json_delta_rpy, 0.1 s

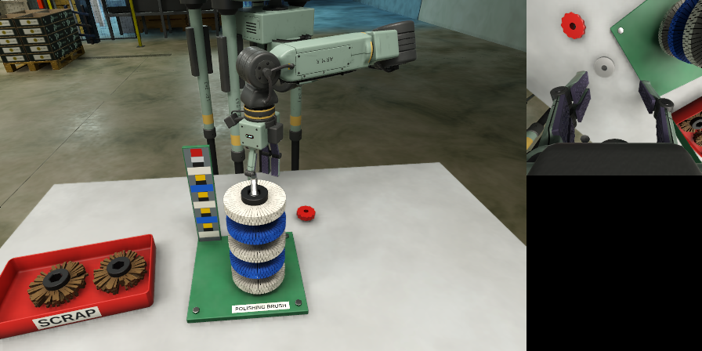R 528 -322 155, 0 0 -100, 42 -91 0, 70. Base. Camera 1049 -675 563, -69 47 -54, 58 82 -3

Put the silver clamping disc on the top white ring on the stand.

{"arm": {"position": {"x": -6.9, "y": 5.3, "z": -21.0}, "rotation": {"roll": 0.0, "pitch": 0.0, "yaw": 2.8}}}
